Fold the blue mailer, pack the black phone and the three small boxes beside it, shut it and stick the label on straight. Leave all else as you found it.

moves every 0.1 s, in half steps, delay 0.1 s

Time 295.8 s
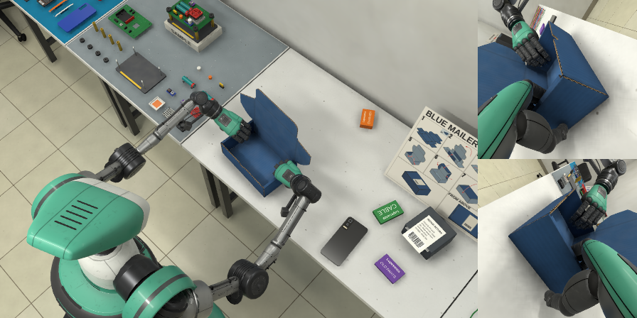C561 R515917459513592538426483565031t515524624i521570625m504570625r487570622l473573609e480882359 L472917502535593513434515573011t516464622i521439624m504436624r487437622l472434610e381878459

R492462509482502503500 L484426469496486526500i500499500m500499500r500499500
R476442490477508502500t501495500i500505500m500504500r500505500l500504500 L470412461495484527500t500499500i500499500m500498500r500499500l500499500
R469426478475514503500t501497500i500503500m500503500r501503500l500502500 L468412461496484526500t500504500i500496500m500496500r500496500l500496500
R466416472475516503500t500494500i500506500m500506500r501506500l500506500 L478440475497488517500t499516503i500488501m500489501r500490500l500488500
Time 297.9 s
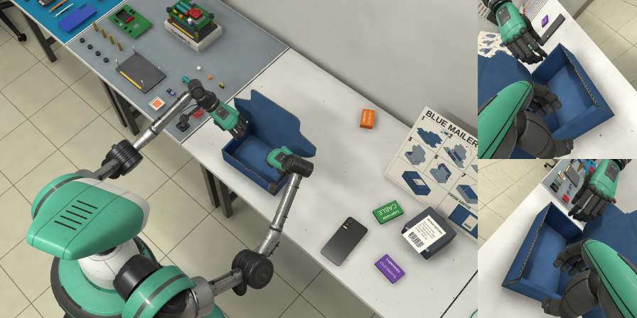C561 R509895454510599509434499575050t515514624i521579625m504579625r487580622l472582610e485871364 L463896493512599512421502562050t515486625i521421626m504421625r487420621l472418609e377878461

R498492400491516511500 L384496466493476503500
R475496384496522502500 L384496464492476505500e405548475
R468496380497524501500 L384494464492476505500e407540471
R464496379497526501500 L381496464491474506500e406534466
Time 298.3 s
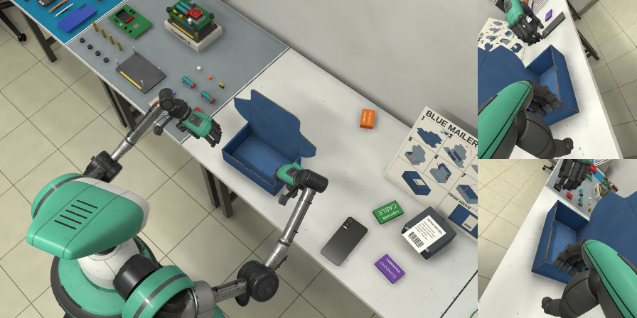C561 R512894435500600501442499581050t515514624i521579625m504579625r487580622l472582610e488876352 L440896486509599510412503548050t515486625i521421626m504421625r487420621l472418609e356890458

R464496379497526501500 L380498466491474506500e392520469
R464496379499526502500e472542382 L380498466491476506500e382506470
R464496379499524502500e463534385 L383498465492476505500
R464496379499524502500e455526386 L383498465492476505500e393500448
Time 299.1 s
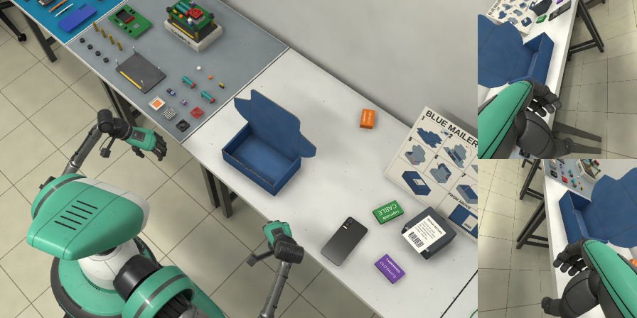C561 R499892386501600501474500597050t515514624i521579625m504579625r487580622l472582610e474891304 L394894471502600503401502515050t515486625i521421626m504421625r487420621l472418609e315895437

R466496383497524501500e410504417
R477498423497516501500e434502450 L494500499
R492500467
hold
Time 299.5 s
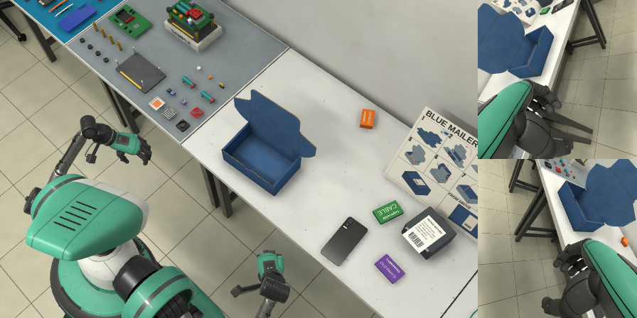C561 R493892365500600501489499599050t515514624i521579625m504579625r487580622l472582610e458893288 L384894468500600500400500507050t515486625i521421626m504421625r487420621l472418609e308894430

hold
hold
R498498499 B501499501
L500500500 B507495506
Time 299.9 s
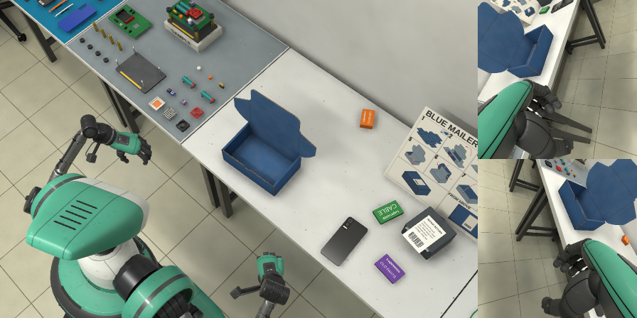C561 R493892364500600500489500599050t515514624i521579625m504579625r487580622l472582610e457892287 L384894468500600500400500507050t515486625i521421626m504421625r487420621l472418609e308893430

B515488514
B525481523
R508504502499502502500 B533476529
R506504501 B540472535
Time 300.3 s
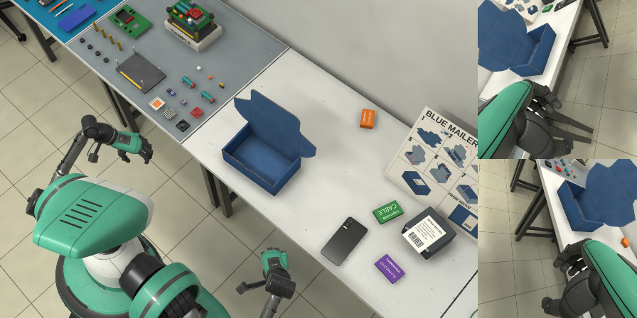C561 R498891369501600500485500599050t515514624i521579625m504579625r487580622l472582610e466892291 L386894469500600500400500503050t515486625i521421626m504421625r487420621l472418609e312893428

B543469539
B546467541
B547467541
B545468540
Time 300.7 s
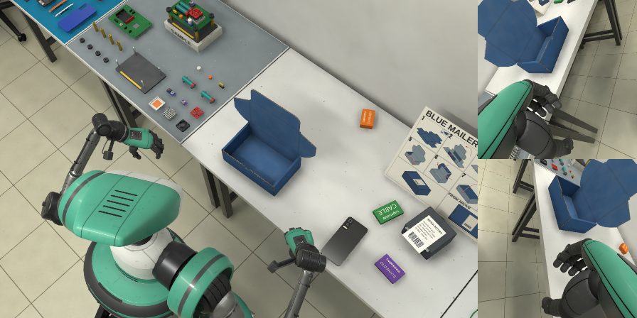C561 R517892385500600500476500597050t515514624i521579625m504579625r487580622l472582610e493892304 L395894473500600500400500493050t515486625i521421626m504421625r487420621l472418609e325893425

B541471537
B536475532
B529480525
B519485517
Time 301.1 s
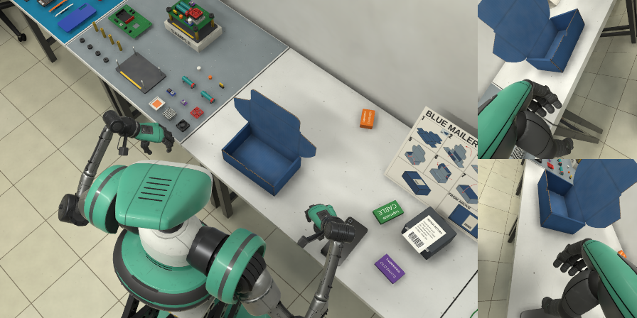C561 R535892404500600499466500594050t515514624i521579625m504579625r487580622l472582610e518892320 L404894478499600500402499483050t515486625i521421626m504421625r487420621l472418609e339893423

B510492509
hold
hold
hold
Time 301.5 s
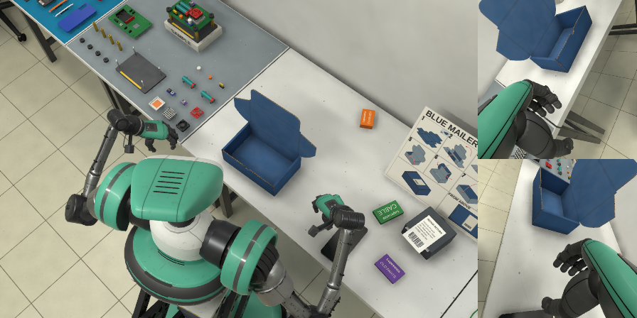C561 R539892410500600499463500593050t515514624i521579625m504579625r487580622l472582610e526892326 L406894480499600500402499479050t515486625i521421626m504421625r487420621l472418609e343893423

hold
hold
hold
hold
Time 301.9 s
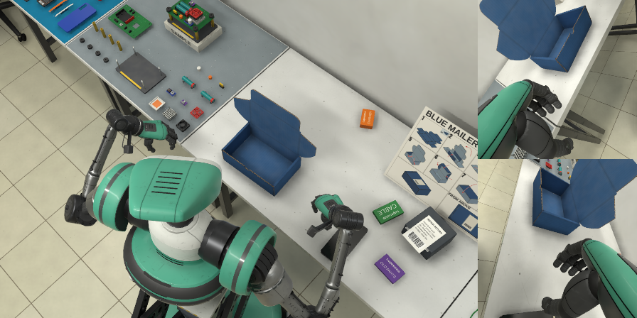C561 R539892410500600500463500593050t515514624i521579625m504579625r487580622l472582610e526892326 L406894480500600500402500480050t515486625i521421626m504421625r487420621l472418609e343893423

R520504482500482500500m500501500r500501500e512478481
R544510466500464500500t500494500i500506500m500506500r500506500l500506500e522464471
R558512456502456501500t500488500i500512500m500512500r500512500l501509499e532452468
R558514456502456501500t500483500i500516500m500516500r500516500l501512497e532454475
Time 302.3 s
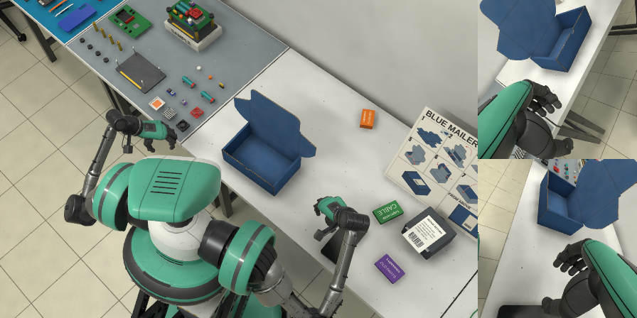C561 R543893407500600499453501588052t515513624i521580625m504581625r487581622l472583610e528888323 L405894480500600500402500480050t515486625i521421626m504421625r487420621l472418609e343893423

R556514459500456500500t500482500i500518500m500518500r500518500l500512495e535448477
R551522466500460500500t501484499m500516500r500515500l499513494e532452487
R542556486500474500500r500510500l499510495
R529586506i500504499l500505497
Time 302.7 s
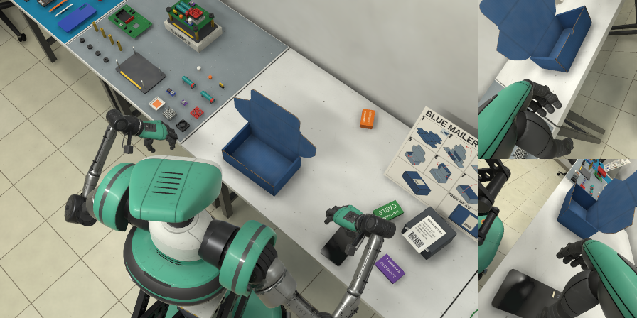C561 R554896399500600500429500570094t515492624i521602625m504601626r487602622l472599605e534879319 L406894480500600500402500480050t515486625i521421626m504421625r487420621l472418609e343893423

R515568514l500502499
R505528508
hold
hold
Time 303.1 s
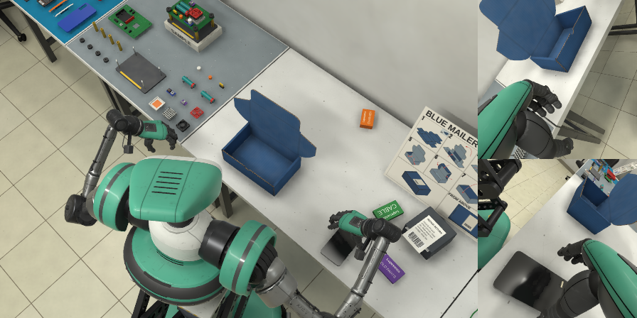C561 R558908400500600500425500566096t516488623i521606624m504606625r487607622l472605602e535879319 L406894480500600500402500480050t515486625i521421626m504421625r487420621l472418609e343893423

hold
hold
hold
R502498501
hold
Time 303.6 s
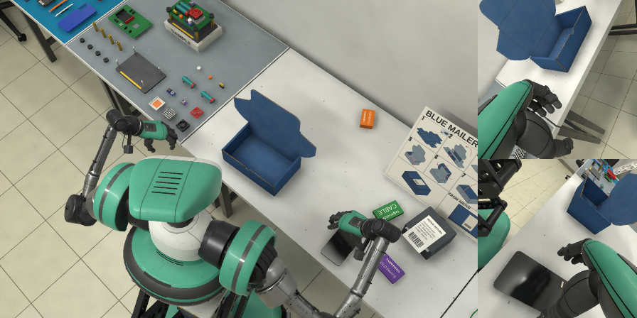C561 R558908400500600500425500567096t516488623i521606624m504606625r487607622l472605602e535879319 L406894480500600500402500480050t515486625i521421626m504421625r487420621l472418609e343893423

R502498501
hold
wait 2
R499522502
R499542502
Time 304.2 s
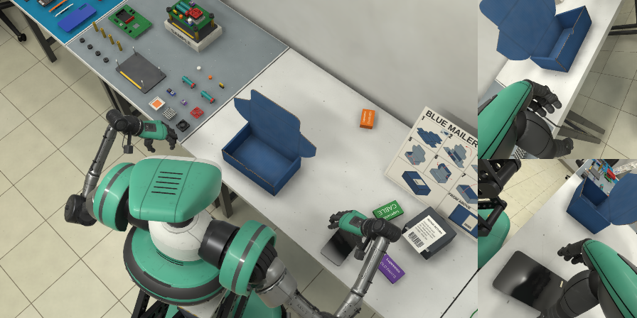C561 R559908400500600500425500567096t516488623i521606624m504606625r487607622l472605602e535879319 L406894480500600500402500480050t515486625i521421626m504421625r487420621l472418609e343893423

R499550502
R500544500
R500538500500498500500
R500534500
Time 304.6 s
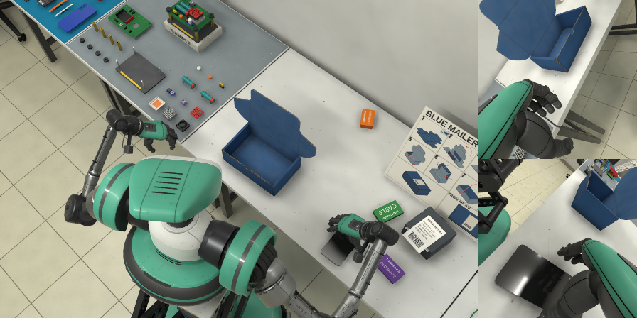C561 R558917401500600500425500567096t516488623i521606624m504606625r487607622l472605602e533881319 L406894480500600500402500480050t515486625i521421626m504421625r487420621l472418609e343893423

R500520500
hold
hold
Rt499507501i500498501m500497500r500497500l500498501
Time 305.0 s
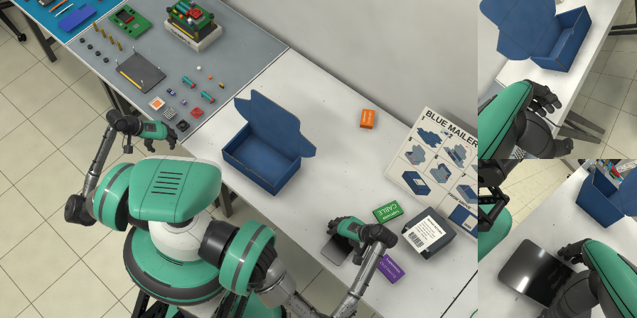C561 R558921401500600500425499566096t516488623i521606624m504606625r487607622l472605602e533882320 L406894480500600500402500480050t515486625i521421626m504421625r487420621l472418609e343893423

Rt499509501i500495501m500495500r500495500l500496502
R500502500m500494500l500497502
Rt500506500i500494500m500494500r500496500
Rt500506500i500495500m500493501r500496500
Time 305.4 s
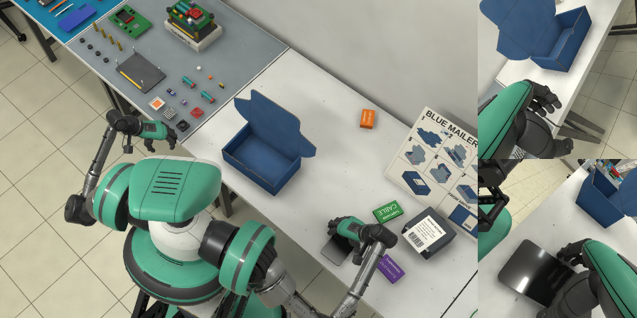C561 R558921401500600500425499566091t515496624i521601625m504604624r487602622l472602604e533882320 L406894480500600500402500480050t515486625i521421626m504421625r487420621l472418609e343893423

Rt500506500i500495500m500493501r500496500l500497501
Rt500507500i500494500m500493501r500496500l500497502
Rt500508500i500495500r500496500
Rt500503500i500495500m500494500r500496500l500501500
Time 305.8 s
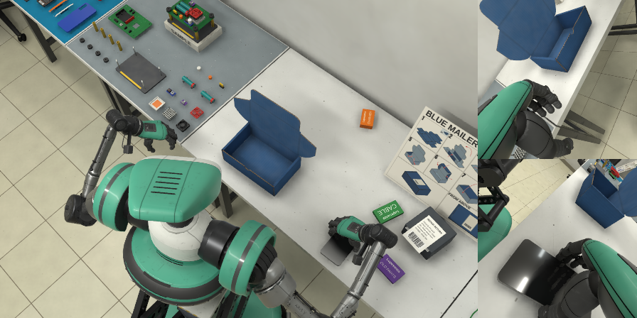C561 R558921401500600501425499566079t515503624i521594625m504599625r487596622l472599605e533882320 L406894480500600500402500480050t515486625i521421626m504421625r487420621l472418609e343893423

Ri500500501m500494500r500496500l500499500
Rr500496500l500498501
Rm500494500r500496500l500496502
Ri500501500m500494501r500501500l500495502
Ri500502500m500494501
Rt500508501i500499500m500498501r500499500
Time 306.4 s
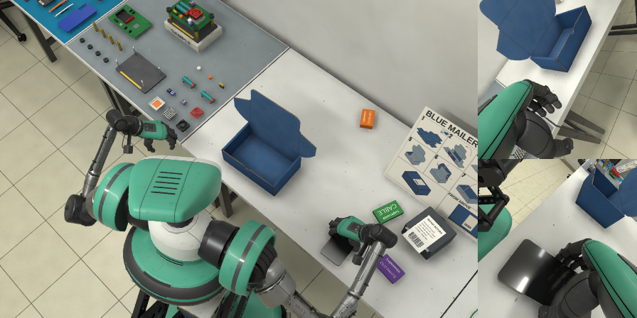C561 R558921401500600500425500566077t515502624i521594626m504594624r487593622l472595607e533882320 L406894480500600500402500480050t515486625i521421626m504421625r487420621l472418609e343893423

Rt501521500i500492501m500494501
Rt502532497i499485501m500491500r500497500
Rt502535496i499484501m501488500r501495500
hold
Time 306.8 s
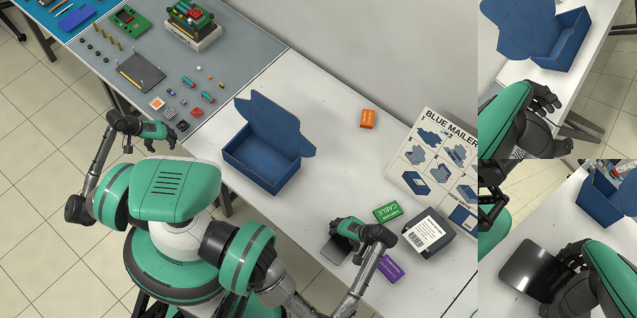C561 R558921401500600501425499566074t515506624i521594626m504595625r487594622l473592608e533882320 L406894480500600500402500480050t515486625i521421626m504421625r487420621l472418609e343893423

hold
Rm500488499r500494500
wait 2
R501486498
R501464498
R500432500t500533495i500484501
